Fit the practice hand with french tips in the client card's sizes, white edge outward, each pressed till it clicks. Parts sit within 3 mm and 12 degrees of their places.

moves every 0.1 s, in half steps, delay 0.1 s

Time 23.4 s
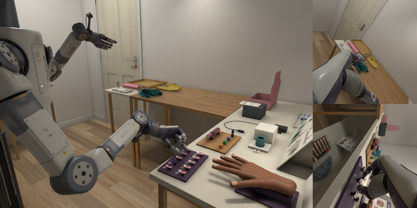C517 R526608439564562454559498581013t515527625i515566625m506544575r490540566l479539559e444585368 L433499579587534535539494408096t515512623i521394624m504394625r487393622l472396602e343539554

hold
hold
hold
Rt500506500i500495500
hold
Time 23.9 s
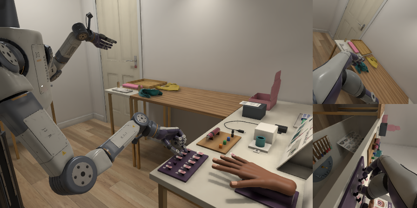C517 R526609439564562454559498581013t515527625i515566625m506544575r490540566l479539559e443585368 L433499579587534535539494408096t515512623i521394624m504394625r487393622l472396602e343539554

Rt500506500i500495500
Rt500505500i500495500
Rt500505500i500495500
Rt500505500i501495500
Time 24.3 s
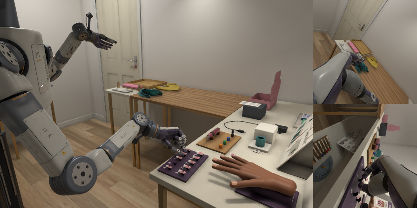C517 R526609438564562454559498581002t515534625i516560626m506544575r490540566l479539559e443585368 L433499579587534535539494408096t515512623i521394624m504394625r487393622l472396602e343539554

Rt500502499i500498499m500500499
hold
Rm500500498r500500499l500500499
hold
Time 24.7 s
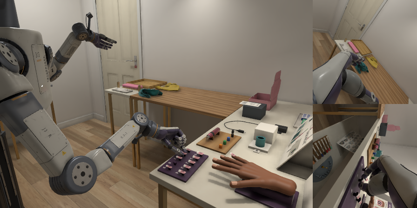C517 R526609438564562454559498581002t515535625i516559625m506544574r490540566l479539559e443585368 L433499579587534535539494408096t515512623i521394624m504394625r487393622l472396602e343539554

hold
hold
hold
hold
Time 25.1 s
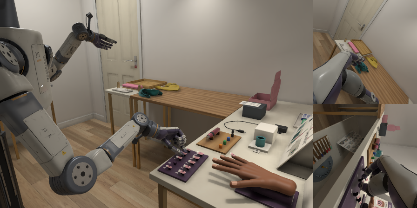C517 R526609438564562454559498581002t515535624i516559625m506544573r490540565l479539558e443585368 L433499579587534535539494408096t515512623i521394624m504394625r487393622l472396602e343539554

hold
hold
hold
hold
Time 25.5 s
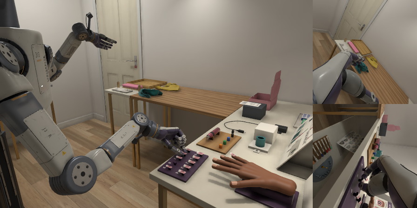C517 R526609438564562454559498581002t515535624i516559625m506544573r490540565l479539558e443585368 L433499579587534535539494408096t515512623i521394624m504394625r487393622l472396602e343539554

hold
hold
R500492500
R500482500
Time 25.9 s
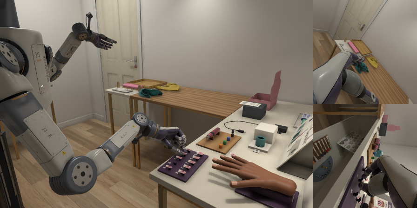C517 R526609438564562454559498581002t515535624i516559625m506544573r490540565l479539558e443585368 L433499579587534535539494408096t515512623i521394624m504394625r487393622l472396602e343539554

R506466496
R516456492500502500500
R536450480500506500500
R556452468500512500500
